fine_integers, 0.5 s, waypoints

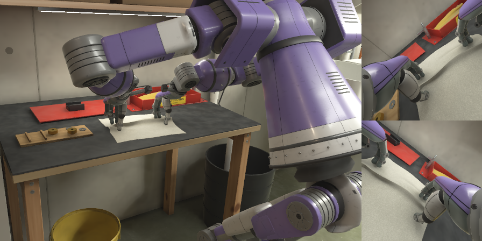R 458 111 13, 7 0 -100, 100 -1 7, 45, tips 15 19 124, 23 80 125, 7 79 125, -10 40 66. L 471 285 12, 8 -1 -100, -99 12 -8, 42, tips 16 -23 123, 24 -79 125, 6 -79 126, -10 -41 66. Base. Camera -546 722 433, 77 -54 -34, -55 -83 7
45798,11098,1303,21942,21749,815,4540,1523,1888,12407,2332,7960,12509,676,7896,12500,-1016,4026,6606,47087,28491,1200,-20527,23083,-858,4151,1555,-2251,12350,2377,-7900,12520,640,-7906,12552,-988,-4053,6645,0,0,0

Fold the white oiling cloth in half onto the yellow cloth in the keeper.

45068,10895,1334,22492,22254,-355,3826,1471,1665,12406,2330,7039,12512,672,6858,12499,-1015,4026,6615,46308,28758,1117,-21045,23637,440,3556,1509,-1981,12458,2376,-6868,12523,639,-7066,12553,-989,-4053,6655,1,4,0
